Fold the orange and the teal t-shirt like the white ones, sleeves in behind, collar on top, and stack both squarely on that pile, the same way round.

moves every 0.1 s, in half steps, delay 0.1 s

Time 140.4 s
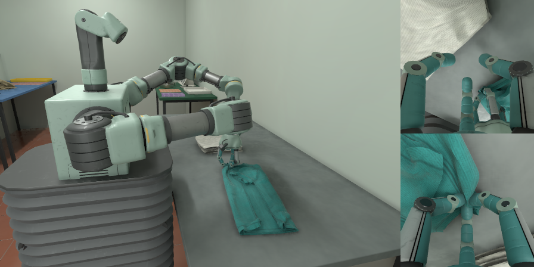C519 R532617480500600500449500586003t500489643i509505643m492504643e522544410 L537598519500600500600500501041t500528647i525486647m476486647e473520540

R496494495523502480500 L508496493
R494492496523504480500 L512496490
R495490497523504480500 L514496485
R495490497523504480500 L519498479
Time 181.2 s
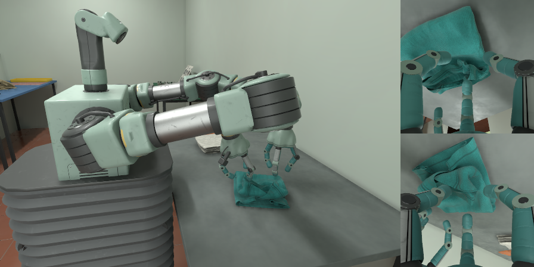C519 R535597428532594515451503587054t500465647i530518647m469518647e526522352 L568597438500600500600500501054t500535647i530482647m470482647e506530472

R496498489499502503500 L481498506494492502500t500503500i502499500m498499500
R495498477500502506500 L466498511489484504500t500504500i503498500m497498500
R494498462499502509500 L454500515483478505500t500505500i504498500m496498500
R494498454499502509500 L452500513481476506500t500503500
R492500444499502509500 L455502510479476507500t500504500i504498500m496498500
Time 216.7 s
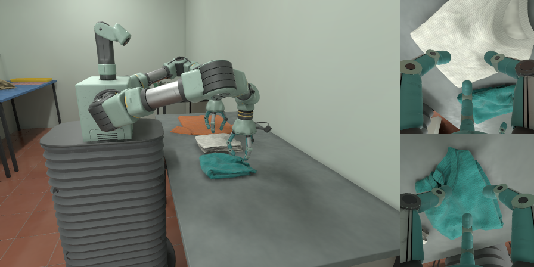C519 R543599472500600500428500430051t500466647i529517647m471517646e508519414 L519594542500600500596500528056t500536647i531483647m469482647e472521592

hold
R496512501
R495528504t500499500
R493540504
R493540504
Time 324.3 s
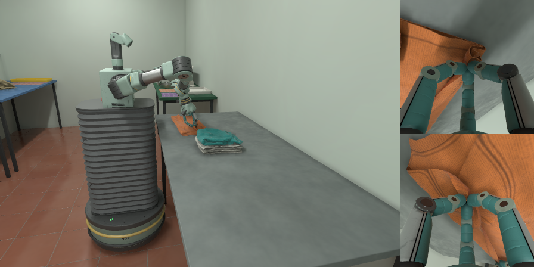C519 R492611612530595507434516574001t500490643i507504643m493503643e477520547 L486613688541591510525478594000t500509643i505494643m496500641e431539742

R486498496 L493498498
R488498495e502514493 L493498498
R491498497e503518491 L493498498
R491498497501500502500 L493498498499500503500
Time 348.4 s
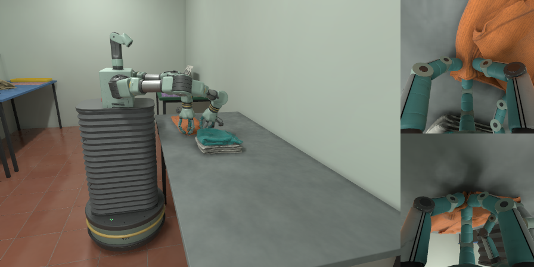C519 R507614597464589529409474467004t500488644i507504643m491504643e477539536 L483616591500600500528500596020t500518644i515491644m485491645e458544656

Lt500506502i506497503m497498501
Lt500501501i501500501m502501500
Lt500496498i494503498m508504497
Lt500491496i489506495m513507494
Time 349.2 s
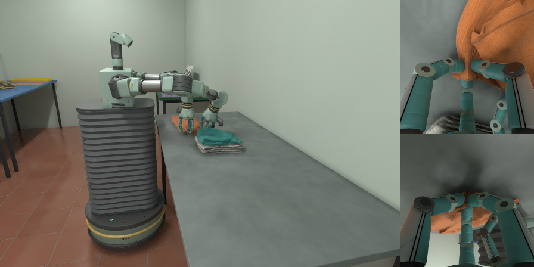C519 R507614597463589529410473467004t500488644i507504643m491504643e477539536 L483617591500600500528499596008t500514643i510495642m491495641e458544656

Lm515508491
Lt500484492i479511486m519510487
Lt500483491i479511485
Lt500482490i478512484m520511485
Li477512484m521511485
hold
Li477512483
Lt500482489
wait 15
R497494503 L497494503
R496494506 L496488506497500499500
R495490510497500499500 L494482508
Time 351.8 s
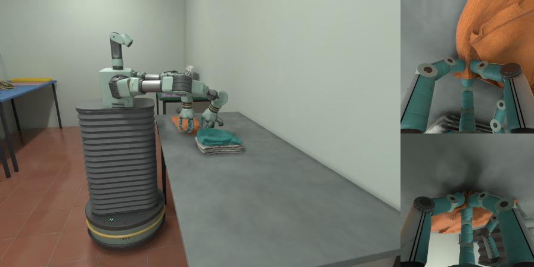C519 R507614597464589529409474467004t500488644i507504643m491504643e477539536 L483616591500600500528500596005t500512643i510496643m493496642e458544656

R495490512 L495478510
R496488514 L494478513499500496500
R494486513497500499500 L494476514
R492484515 L493476517499500496500
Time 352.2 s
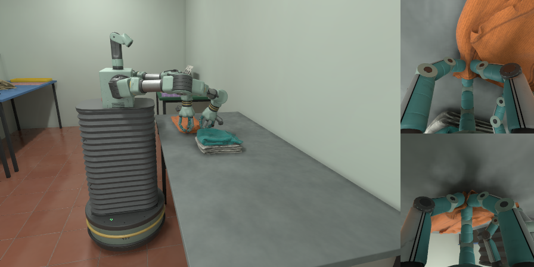C519 R506613598464589528409474467004t500488644i507504643m491504643e478538537 L482614593501600499528500596005t500512643i510496643m493496642e459542659

R491480518496500499500 L493472517
R490478522496500499500 L490472522499500496500
R491474526 L491470524
R490470528497500497500 L490470528499500496500
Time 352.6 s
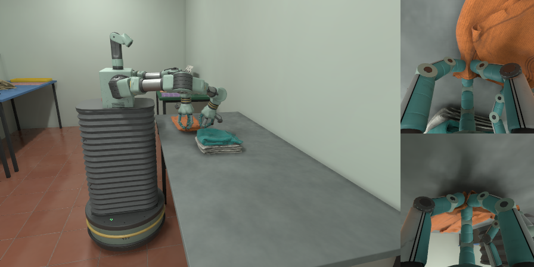C519 R505611601464590526409473467004t500488644i507504643m491504643e478536538 L481610595503600499528500596005t500512643i510496643m493496642e459539662

R489468531497500497500 L488468529
R487466531495500497500 L489468531499500496500
R488464533 L488466533
R488464533 L488468533499498496500
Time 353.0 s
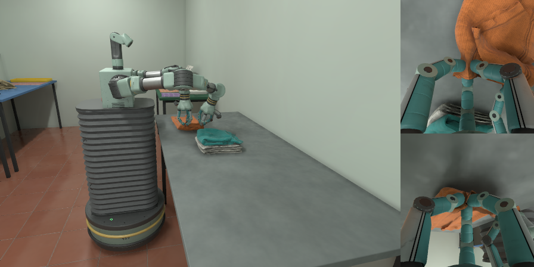C519 R504606606466591524409474468004t500488644i507504643m491504643e478533541 L480605600505600498528500596005t500512643i510496643m493496642e459536668

R488464535497500499500 L488468533
R488466535497500497500 L488468533499500496500
R488466535495502497500e502474533 L488470535499500496500
R488470533 L488472533
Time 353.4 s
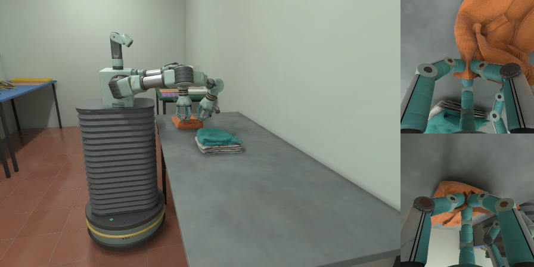C519 R503600611466591523409474468004t500488644i507504643m491504643e479529545 L479600605507600497528501596005t500512643i510496643m493496642e459532674

R488470533495500497500 L488472533499500496500
R488472533497500497500 L488472533499500496500
R488472533497500497500 L488472533499500496500
R488472533497500497500 L488472533499500496500
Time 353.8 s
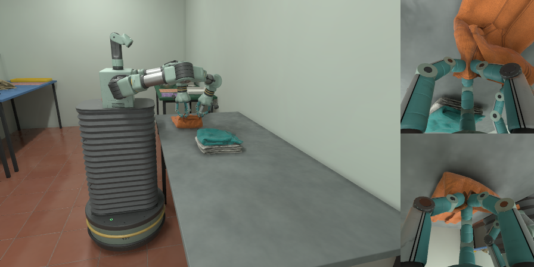C519 R501596616468592520408475470004t500488644i507504643m491504643e479525549 L477596610509600497528501596005t500512643i510496643m493496642e458529681

R488472535 L488472533499500496500t500482489
R486474536497500497500 L488474535499500496500
R487474538497502497500 L486474536499500496500
R487476538497502497500 L486476536499498496500
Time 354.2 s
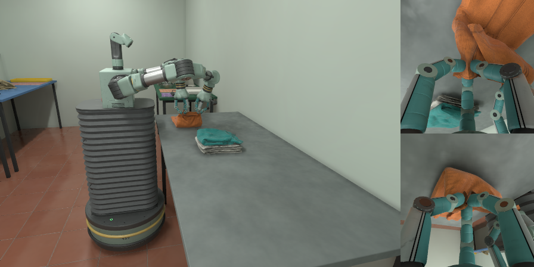C519 R500592622469593519408475470004t500488644i507504643m491504643e479522554 L476592616511599496528501596005t500512643i510496643m493496642e457526687

R487476538497502497500 L486476536498500494500
R486478536497500497500 L489480537
R486480536497500497500 L488482535499500496500
R488482535495500497500 L488482535501500496500
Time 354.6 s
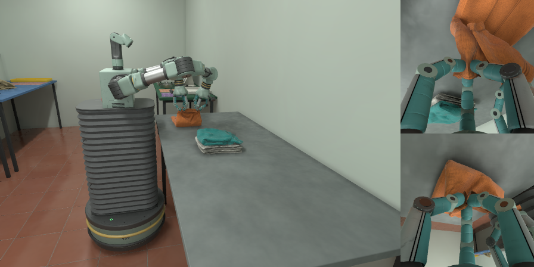C519 R498588628471594517407476471004t500488644i507504643m491504643e479519558 L474588622514599495528501596005t500512643i510496643m493496642e455523694

R487484538495500497500 L486482536501498496500
R487484538495500497500 L487484538501500496500
R487484538496500495500 L487484538499498496500
R487484538 L487486538499500496500
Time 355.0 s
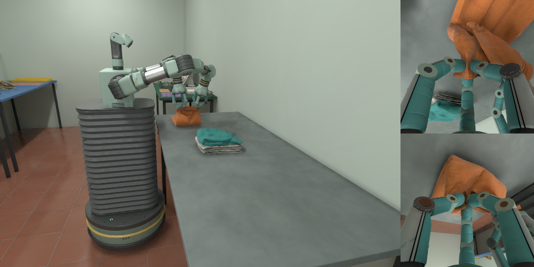C519 R496586634472595515407477472004t500488644i507504643m491504643e479517564 L473586627516599495527500596005t500512643i510496643m493496642e453521699

R487486538496502495500 L487486538499500496500
R487488538 L487488538501500496500
R486488536495502497500 L486490536
R486490536495500497500 L486490536501500496500
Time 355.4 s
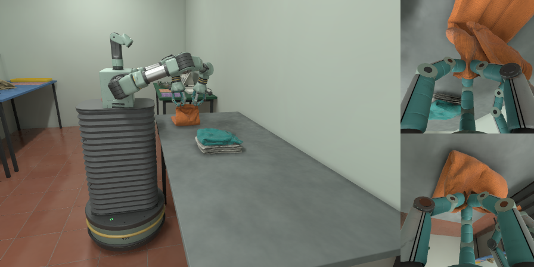C519 R495584640475596513406479473004t500488644i507504643m491504643e478515570 L471584634519598494527500596005t500512643i510496643m493496642e450520706

R488492533494500496500 L486494534
R488498533 L488496533499500496500
R489502531496500495500 L489502531
R489506531 L489506531499498496500
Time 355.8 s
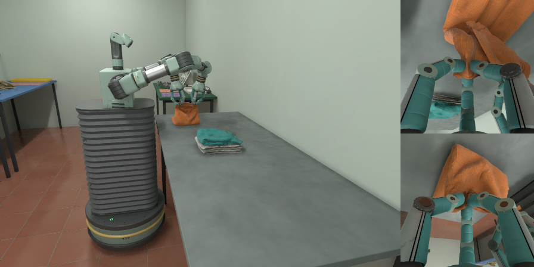C519 R493583646476597510406480474004t500488644i507504643m492504643e477514577 L469583640521598494527500596005t500512643i510495643m493496642e448519712

R489510531496500495500 L489512531
R489516531496500495500 L489516531501500496500
R488520529496500495500 L490520528
R488522529496502495500 L490522528501500496500
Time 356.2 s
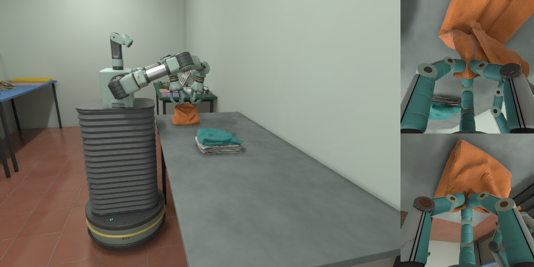C519 R492585651479597508405481474004t500488644i507504643m492504643e477515582 L468585645522597494527500596005t500512643i510495643m493496642e445521717

R490524526496502495500 L490524526
R490524526 L490524526
R491526524497500497500 L489524525499500498500
R491524524496500495500 L491524524499500496500
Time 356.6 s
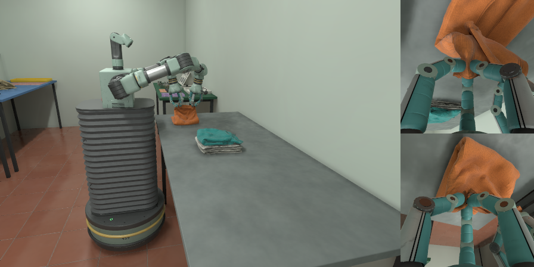C519 R490589656481598506405483475003t500488644i507504643m492504643e477516588 L466589650524597494527499596005t500512643i510495643m493496642e444524722

R491522524496500495500 L490522522501500496500m521511484
R491520524496500495500 L490522522
R490520522497500497500 L490520522501498497500
R492520520 L492520520
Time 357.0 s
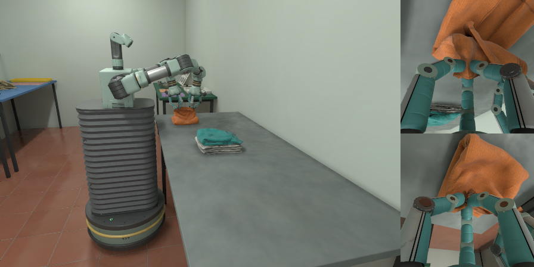C519 R489593660483599504404485475003t500488644i507504643m492504643e476518593 L465593654526596494527499596005t500512643i510495643m493496642e442527726

R493518519497500499500 L493518519499500498500
R493518519 L493518519499500498500
R493518519497500497500 L493518519e488512521
R493520517 L492518520499500498500
